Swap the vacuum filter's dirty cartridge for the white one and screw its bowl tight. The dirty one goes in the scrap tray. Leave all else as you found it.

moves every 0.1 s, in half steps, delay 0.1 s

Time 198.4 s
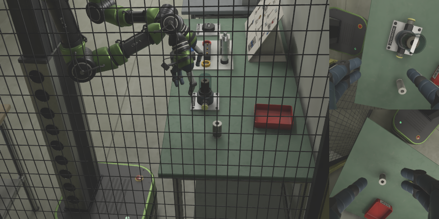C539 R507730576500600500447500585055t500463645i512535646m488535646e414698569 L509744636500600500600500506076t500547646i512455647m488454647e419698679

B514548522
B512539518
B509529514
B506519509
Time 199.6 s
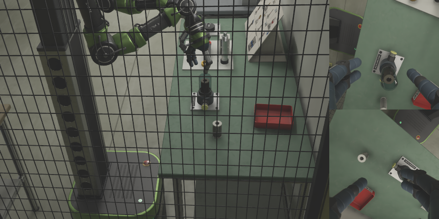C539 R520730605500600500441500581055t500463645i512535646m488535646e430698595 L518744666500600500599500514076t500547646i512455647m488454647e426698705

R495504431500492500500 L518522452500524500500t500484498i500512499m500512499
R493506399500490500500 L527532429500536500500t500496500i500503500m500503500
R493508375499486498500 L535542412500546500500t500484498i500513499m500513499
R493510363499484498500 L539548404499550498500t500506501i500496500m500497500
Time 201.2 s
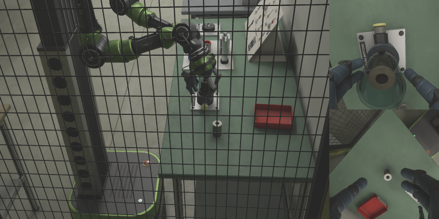C539 R519733565500600499429500570055t500463645i512535646m488535646e423698592 L528777642500600500596500471067t500542646i512459646m488459646e443697694

hold
hold
hold
L496498501t500496499i500504500m500504500
L494498502t500495499i500505500m500505500
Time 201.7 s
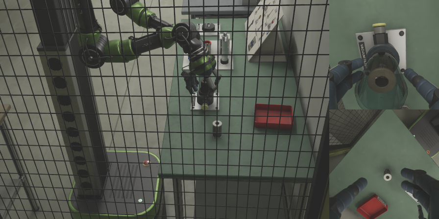C539 R519733566500600499429500570055t500463645i512535646m488535646e423698592 L528778643500600500596500471066t500542646i512459646m488459646e443697694

L493498500500498500500t500495500i500505500
Lt500495500i500505500m500505500
Lt500495500i500505500m500505500
L498500501500498500500t500495500i500505500m500505500
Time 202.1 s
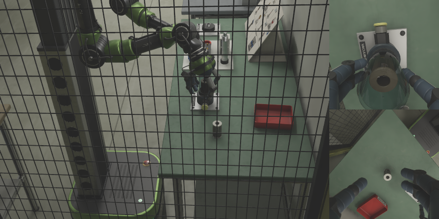C539 R519733566500600499429500570055t500463645i512535646m488535646e423698592 L528778642500600500596500472055t500536645i512464647m488464646e442697694

Lt500495500i500505500m500505500
L498500501500494500500t500501500i500499500m500505500
L498498501498470501500t500494499i500506499
L498498501498438501500t500480495i500516497m500515497
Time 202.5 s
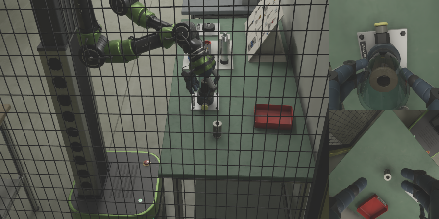C539 R519733566500600499429500570055t500463645i512535646m488535646e423698592 L528778642500600500597500474051t500535645i512466647m488468647e443697694

L498498501500404500500t500467488i500526493m500524493
L498498501502378499500t500464486i500526492m500526492
L498498501502360499500t500464486i500527492m500526492
L497498502502352499500
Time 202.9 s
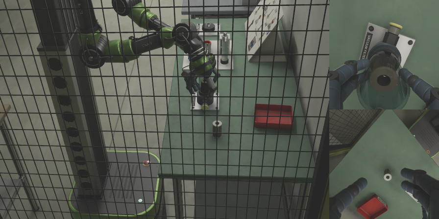C539 R519733566500600499429500570055t500463645i512535646m488535646e423698592 L528778642499600499597501523047t500533645i512468646m488470646e446696691

L497498502502350499500i500528492
L497498502502350499500
L496498501503352501500
L496498501503352501500
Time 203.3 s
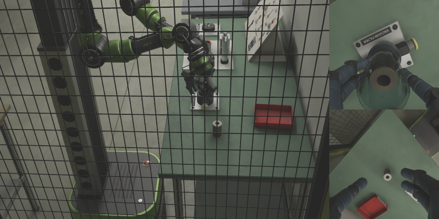C539 R519733566500600499429500570055t500463645i512535646m488535646e423698592 L528778643500600498550501587047t500533645i512468646m488470646e455693681

L496498501503352501500
L496498498501352502500
L496498498501352502500
L496498498499352503500
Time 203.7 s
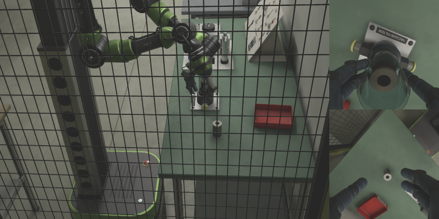C539 R519733566500600499429500570055t500463645i512535646m488535646e423698592 L528778643502600499472501596047t500533645i512468646m488470646e468686674

L496498498499352503500
L498498497499350503500
L498498497498350504500
L498498497497350502500
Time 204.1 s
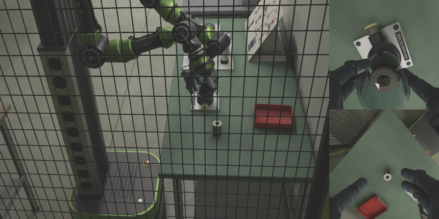C539 R519733566500600499429500570055t500463645i512535646m488535646e423698592 L528778643502600501412501547047t500533645i512468646m488470646e477681673

L499498496497352502500
L499498496497352502500
L499498496497350502500
L502498496497350499500
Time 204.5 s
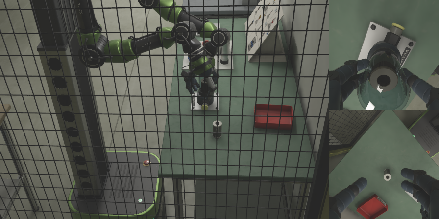C539 R519733566500600499429500570055t500463645i512535646m488535646e423698592 L527778643500600502405501469047t500533645i512468646m488470646e474685681

L502498496497350499500
L502498496496350498500
L503498498496350498500
L503498498496350498500
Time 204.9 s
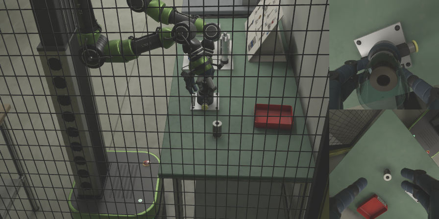C539 R519733566500600500429500570055t500463645i512535646m488535646e423698592 L527778643499600502457502410047t500533645i512468646m488470646e462692689

L502498499496350498500
L503498501498354497500
L503498501498366497500
L501498502497386495500
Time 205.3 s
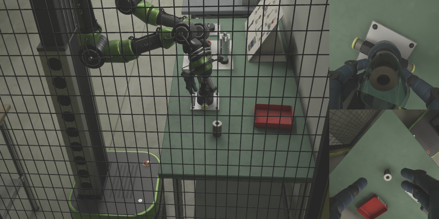C539 R519733565500600500429500570055t500463645i512535646m488535646e423698592 L527778642498600502535502406047t500533645i512468646m488470646e449696694

L501498502497424495500
L501498502
hold
L501498502501494497500
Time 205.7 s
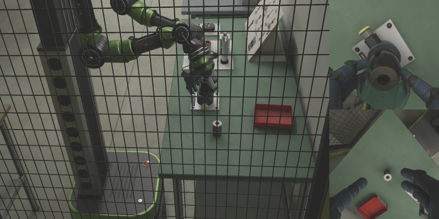C539 R519733565500600500429500570055t500463645i512535646m488535646e423698592 L527778642499600500570501428047t500533645i512468646m488470646e443697695

hold
hold
hold
Lt500473491i500521494m500520494
Lt500490498i500508499m500507499
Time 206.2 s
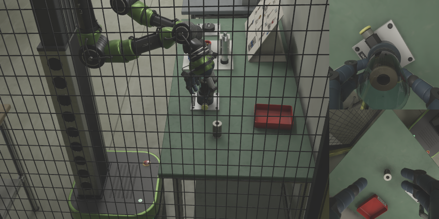C539 R519733566500600500429500570055t500463645i512535646m488535646e423698592 L527778642499600501571501430047t500533645i512468646m488470646e443697695

L502498503499502498500t500501500i500499500m500499500
L501498504499508498500t500502500i500498500m500498500
L501500504499532498500t500503500i500497500m500497500
L499500503500562500500t500503500i500497500m500497500
L499500503500596500500
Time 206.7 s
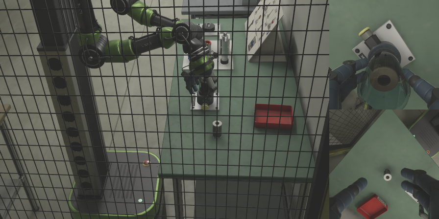C539 R519733566500600499429500570055t500463645i512535646m488535646e423698592 L528778643499600501565501424053t500536645i512465647m488467646e443697695

L500498500498622501500
L500496500497638499500
L501496497496646501500
L501496497496650501500
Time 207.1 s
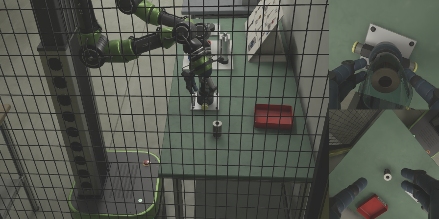C539 R519733566500600499429500570055t500463645i512535646m488535646e423698592 L528778643500600502506502400057t500538645i512463647m488465646e450696693

L501496497497652502500
L499496498498652501500
L499496498499652503500m500498500
L497496499499652503500
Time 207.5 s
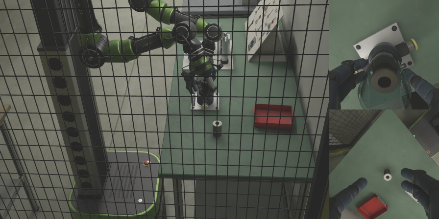C539 R519733566500600499429500570055t500463645i512535646m488535646e423698592 L528778643501600500431501428057t500538645i512463647m488465646e464691688

L497496499501652502500
L496496501501652502500
L497496502501652502500t500500501
L497496502504652502500
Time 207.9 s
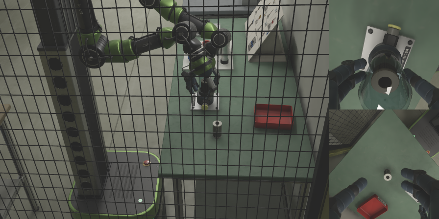C539 R519733566500600499429500570055t500463645i512535646m488535646e423698592 L528778643501600499400501502058t500538645i512463647m488463646e475684680

L497496502503652501500
L497496502503652501500
L495498503503652501500
L497498502502652499500
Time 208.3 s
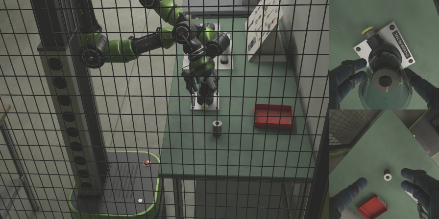C539 R519733565500600499429500570055t500463645i512535646m488535646e423698592 L528778643500600499434501575058t500538646i512463647m488463646e476681673

L497498502502652499500
L497498502503652498500
L497498502503650498500
L498498504502638496500
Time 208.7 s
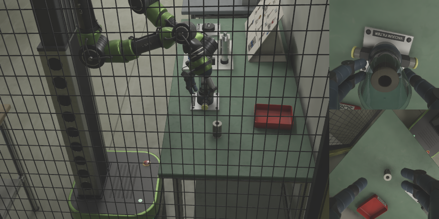C539 R519733565500600500429500570055t500463645i512535646m488535646e423698592 L528778642499600499510501599058t500538646i512463647m488463646e466687675

L498496504501620497500
L498496504501582497500
L497498502501546497500
L498498501
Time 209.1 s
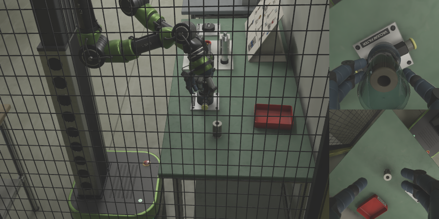C539 R519733566500600500429500570055t500463645i512535646m488535646e423698592 L528778643499600500565500576058t500538646i512463647m488463646e455693682

hold
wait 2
Lt500496500i500503500m500503500
Lt500495500i500505500m500505500
L497500499498498501500t500495500
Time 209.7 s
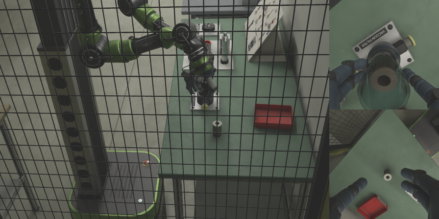C539 R519733565500600500429500570055t500463645i512535646m488535646e423698592 L528778643500600500569500572057t500538646i512464647m488464646e453694683

L497500499498492501500t500500499i500505500m500505500
L497500499500468500500t500499500i500501500m500500501
L498500501500438500500t500485496i500509498m500509498
L498498501500402500500t500471491i500519495m500519495
